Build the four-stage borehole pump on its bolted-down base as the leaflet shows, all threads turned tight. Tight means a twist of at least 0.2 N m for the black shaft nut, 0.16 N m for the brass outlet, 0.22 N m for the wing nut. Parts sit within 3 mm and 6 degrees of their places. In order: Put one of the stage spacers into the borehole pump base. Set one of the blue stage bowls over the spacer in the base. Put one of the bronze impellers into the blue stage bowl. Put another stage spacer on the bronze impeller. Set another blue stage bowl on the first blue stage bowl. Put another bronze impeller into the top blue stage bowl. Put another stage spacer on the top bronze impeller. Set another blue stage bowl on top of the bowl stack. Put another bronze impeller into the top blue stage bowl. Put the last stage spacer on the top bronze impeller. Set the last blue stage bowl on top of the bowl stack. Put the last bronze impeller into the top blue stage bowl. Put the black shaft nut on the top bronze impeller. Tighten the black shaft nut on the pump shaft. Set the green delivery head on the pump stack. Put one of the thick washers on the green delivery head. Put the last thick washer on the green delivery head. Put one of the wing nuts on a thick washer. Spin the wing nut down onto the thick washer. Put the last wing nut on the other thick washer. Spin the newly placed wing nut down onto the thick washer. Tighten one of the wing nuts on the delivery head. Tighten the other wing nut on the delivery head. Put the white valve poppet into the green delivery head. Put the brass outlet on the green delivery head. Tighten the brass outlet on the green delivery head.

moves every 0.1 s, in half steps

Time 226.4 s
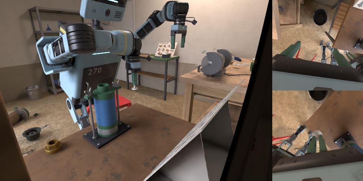C519 R494560458500600500531500405010e448498398 L562517496500600499432499427110e539469569

R468396436
R463408424
R456422411
R449438403
R445454396
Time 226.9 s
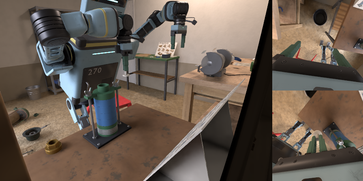C519 R483536437500600500531500405010e427490385 L562517496500600499432499427110e539469569

R444466392e399504455
R444480390
R444488390
R449498401
R458504419
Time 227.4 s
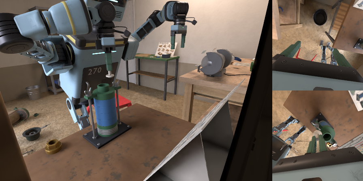C519 R468531409500600501531501405010e401494376 L562517496500600499432499427110e539469569

R472510444
R484512469
R493508488
hold
hold
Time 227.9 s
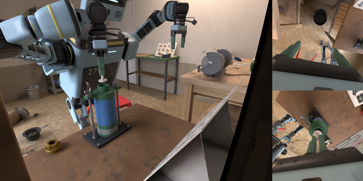C519 R463533401499600500531500405010e395498374 L562517496500600499432499427110e539469569

R500510496
R499518492500500498500
R500520494
R500520498e496502500
R502524500
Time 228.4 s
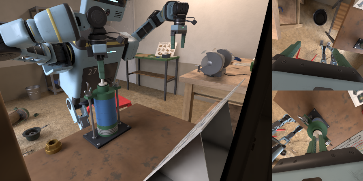C519 R463537399500600500531500405010e393499374 L562517496500600499432499427110e539469569

R500526502
R500524500
R500520500
R500514500
R500512500
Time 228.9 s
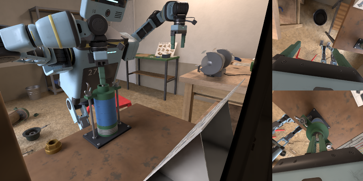C519 R463543400500600500531500405010e393502373 L562517496500600499432499427110e539469569

hold
R500504500
hold
hold
R500500500
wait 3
R500500500500500500511
hold
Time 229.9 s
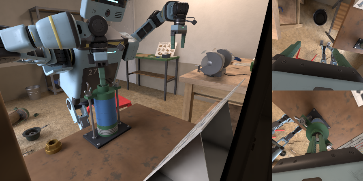C519 R463543400500600500531500405011e393502373 L562517496500600499432499427110e539469569

hold
hold
R500494500
R500482500
R496468498500496500536
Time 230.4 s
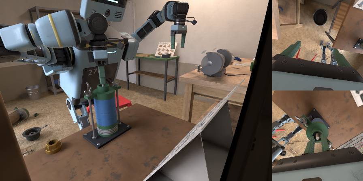C519 R463541400500600500531500405022e393501373 L562517496500600499432499427110e539469569

R487458493500492500500
R473460486500488500500
R452474473500482500500
R429494461500476500500
R410514450500466500500
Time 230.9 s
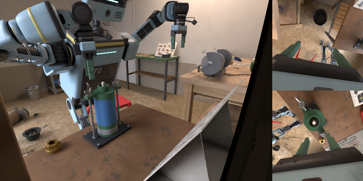C519 R451534393501600500547500412057e383502373 L562517496499600499432499427110e539469569

R400530445498458502500e391540512
R400542445498452502500e387540522
R406556448500450500500e392540532
R415572454500448500500
R425584459498446500500
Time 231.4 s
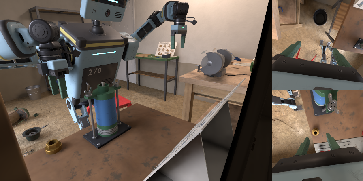C519 R426549379501600500581500441057e354513380 L562517496500600499432499427110e539469569

R438598466498448502500
R452608473498452502500
R465614480500456500500
R475610486500460500500
R487594493498470500500
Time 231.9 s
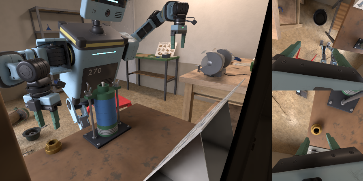C519 R415578373500600500598500479057e340520388 L562517496500600499432499427110e539469569

R496572498498480500500
R498548500500488500500
R498528500
R500512500
hold
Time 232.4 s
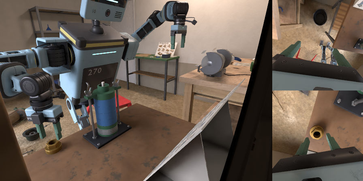C519 R414588373500600500599500486057e340521388 L562517496500600499432499427110e539469569

hold
R498510500
R496522502
R496530502
R498530502
R500524500
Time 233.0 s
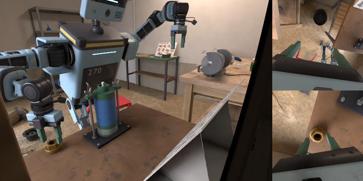C519 R414593374500600500599500486057e341522388 L562517496500600499432499427110e539469569

R500518500500500500471
R500510500
hold
hold
R500498500
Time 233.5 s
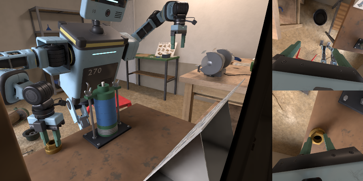C519 R414596374500600500599500486040e341522387 L562517496500600499432499427110e539469569

R500484500500498498500
R500462500500492498500
R502428500498480500500
R504398502498466502500
R508380505500452502500
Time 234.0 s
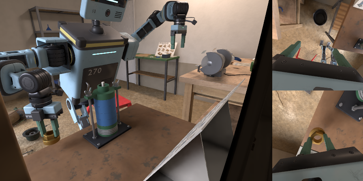C519 R414585374500600500600500496039e339520389 L562517496500600499432499427110e539469569

R513374507500442500500
R519378511500436500500
R525384514500432500500
R535392518500430502500e548472469 Le500500500
R544398523498432502500
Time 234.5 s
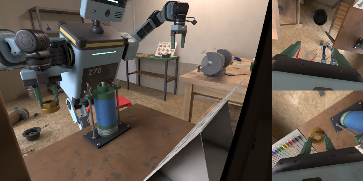C519 R420551377500600500583500555039e346516384 L562517496500600499432499427110e539469569

R558404530498428500500
R571422537500430500500
R583446544500434500500
R596462552498434500500
R604476555500436500500e611464478
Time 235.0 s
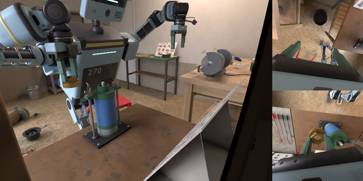C519 R440533387500600500533500594039e370506375 L562517496500600499432499427110e539469569

R602486555500444500500
R592492550500456500500
R573498541500468500500
R550504527500480498500
R529506516500488498500
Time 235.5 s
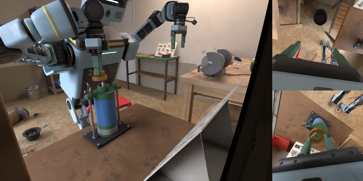C519 R462532399500600500496500600039e394502373 L562517496500600499432499427110e539469569

R513504507
hold
hold
hold
R498508500
R498518500
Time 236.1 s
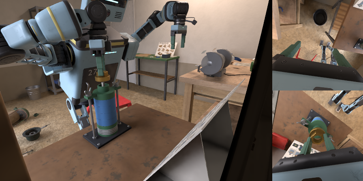C519 R463533400500600500494500600039e396502373 L562517496500600499432499427110e539469569

R498524498e494506498
R500522498e494506498
R500516500e496506498
R500512502e500508498
R500506500500500500500
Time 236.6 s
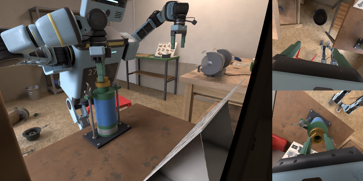C519 R463538400500600500494500600039e395504373 L562517496500600499432499427110e539469569

R500508500
R500504500
hold
hold
R498502500500550500500
R498502500500600500500e494488502
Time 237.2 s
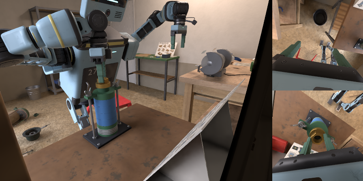C519 R463539400500600500508500600039e395505372 L562517496500600499432499427110e539469569

R498502498502620500500
R498502498502620500500e490486503
R498502498502620500500
R498502498502622498500e490488503
R498502498502622498500
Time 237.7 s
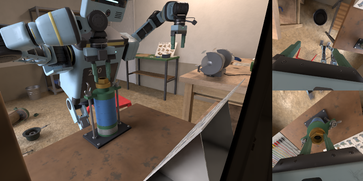C519 R463539400500600500593500537039e394501373 L562517496500600499432499427110e539469569

R498502498502622498500e486484503
R498502498502622498500
R498502498502622496500
R498502498502622496500e486486503
R498502498500622496500
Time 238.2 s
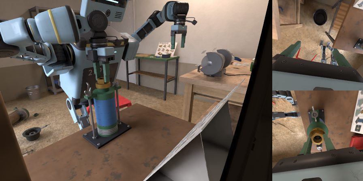C519 R464540400500600500574500432040e392497374 L562517496500600499432499427110e539469569

R498502498500622498500
R498502498500622498500e490484505
R498502498500622498500
R498502498500622498500
R498502498500622498500e492482507
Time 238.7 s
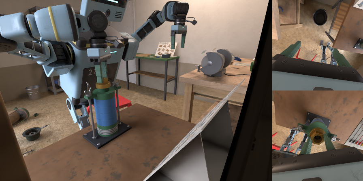C519 R464540400500600500471500404039e391493375 L562517496500600499432499427110e539469569

R498502498500622498500
R498502498500622498500
R498502498500622498500e494482506
R498502498500622498500
R498502498500622498500e495480508
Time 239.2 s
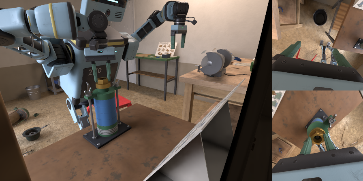C519 R464540400499600500401499485039e391488377 L562517496500600499432499427110e539469569

R498502496500622498500
R498502496500618498500
R498502496500596498500e492484507
R498502496500568498500
R498502496500538498500
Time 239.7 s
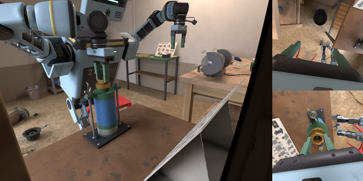C519 R464540400499600500428499570039e390483379 L562517496500600499432499427110e539469569

hold
hold
R500498498500500500500
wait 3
R500498500
hold
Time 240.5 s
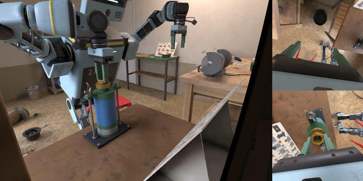C519 R464540400499600500432499574039e390483379 L562517496500600499432499427110e539469569

hold
hold
R500498500500500500516
R500500500
hold
hold
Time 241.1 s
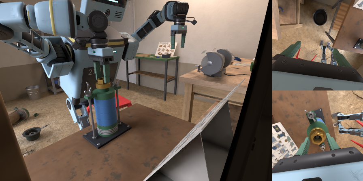C519 R464540400499600500432499574055e390483379 L562517496500600499432499427110e539469569

hold
R500502498500470498500
R498502498498424498500
R498502498498392500500
R498502500500382502500e501518492
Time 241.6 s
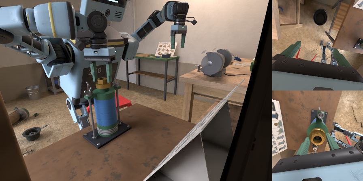C519 R463540400499600500403499524055e390486378 L562517496500600499432499427110e539469569

R500502500500384502500
R500500500498384500500
R500500500498382500500e502516494
R500500500500382500500
R500500500500382502500
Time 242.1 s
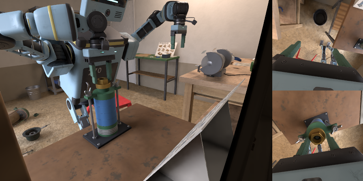C519 R463540400500600499434499425055e391491376 L562517496500600499432499427110e539469569

R500500500498382502500e504512496
R502500500498384500500
R502500500500384500500
R500502500500382500500e500518494
R500500500500382500500
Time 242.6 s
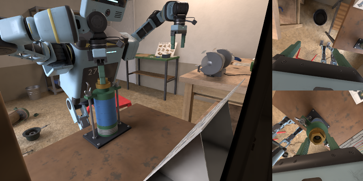C519 R463540400501600499536499407055e391495375 L562517496500600499432499427110e539469569

R500500500498382500500e502514496
R500500500498384500500
R500500500498384502500e506510498
R500500500500382502500
R500500500500382500500
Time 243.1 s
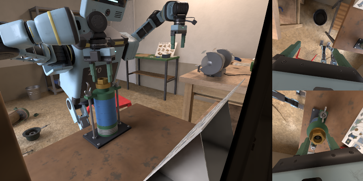C519 R463540400501600500599499489055e392499374 L562517496500600499432499427110e539469569

R500500500500382500500e504512498
R500500500498382500500
R500500502498382502500
R500500502498384502500e508512497
R500500500498384500473
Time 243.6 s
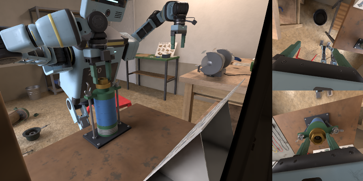C519 R463540400500600500556500583053e394503373 L562517496500600499432499427110e539469569

R500500500500412500500
R500500500500458500500
hold
hold
R500500500500532500500e498490502
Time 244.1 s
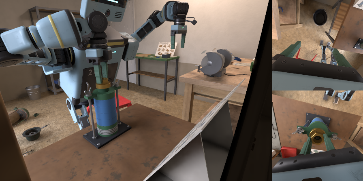C519 R463540400500600500532500595039e394504372 L562517496500600499432499427110e539469569

R500500498500580500500
R500500498502610500500
R500502498502620500500e492488503
R500502498502622498500
R500502498502622498500e488484503
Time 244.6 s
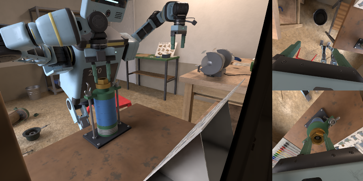C519 R463540400500600500598500522039e393501373 L562517496499600499432499427110e539470569

R500502498502622498500
R500502498502622498500
R500502498502622496500e490484505
R498502496502620496500
R498502496500620496500
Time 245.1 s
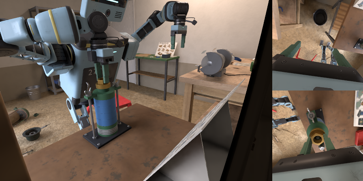C519 R464540400500600500562500422040e392497374 L562517496499600499432499427110e539469569

R498502496500622498500
R498502496500622498500e490482505
R498502496500622498500
R498502496500622498500
R498502496500622498500e496484506
